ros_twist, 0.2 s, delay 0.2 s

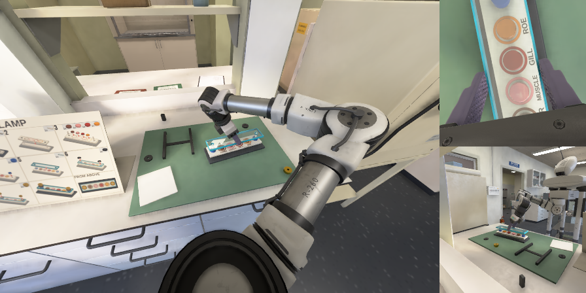R 736 -41 85, 19 -43 -88, -92 -40 0, 59. Base. Head 3 46. Camera 251 4 519, 70 3 -71, 5 -100 0

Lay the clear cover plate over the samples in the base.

twist: {linear: {x: -0.005, y: 0.000, z: -0.022}, angular: {x: 0.00, y: 0.00, z: 0.00}}
gripper: {position: 0.050}
cmd_vel: {linear: {x: 0.000, y: 0.000}, angular: {z: 0.00}}
head: {pan: 0.00, tilt: 0.00}
